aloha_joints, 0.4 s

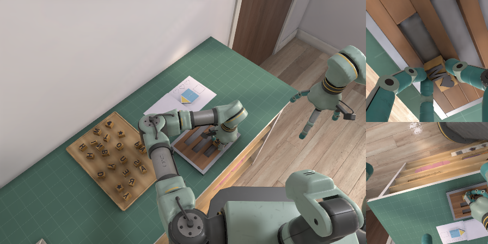R joints 111 40 -82 110 -115 131 116, 423 -182 306, 0 0 -100, 0 100 0, 142, tips 0 -82 147, 71 41 147, -71 41 147. L joints 76 23 -86 105 -145 117 89, 462 76 38, 3 6 -100, 68 73 7, 19, tips 0 35 147, 7 -5 147, -8 -5 147. Torso joints 380. Base. Camera -81 235 1046, 54 0 -84, 1 -100 1
[1.327, 0.403, -1.494, 1.831, -2.523, 2.045, 1.550, 0.13, 0.000, 0.035, 0.147, 0.007, -0.005, 0.147, -0.008, -0.005, 0.147, 1.940, 0.700, -1.431, 1.919, -2.000, 2.289, 2.029, 1.00, 0.000, -0.082, 0.147, 0.071, 0.041, 0.147, -0.071, 0.041, 0.147, 0.380, 0.000, 0.000, 0.000]

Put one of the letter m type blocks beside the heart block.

[1.288, 0.426, -1.443, 1.783, -2.463, 2.000, 1.497, 0.03, 0.000, 0.027, 0.144, 0.005, 0.000, 0.145, -0.005, 0.000, 0.146, 1.940, 0.701, -1.431, 1.919, -2.000, 2.289, 2.029, 1.00, 0.000, -0.082, 0.147, 0.071, 0.041, 0.147, -0.071, 0.041, 0.147, 0.380, 0.000, 0.000, 0.000]
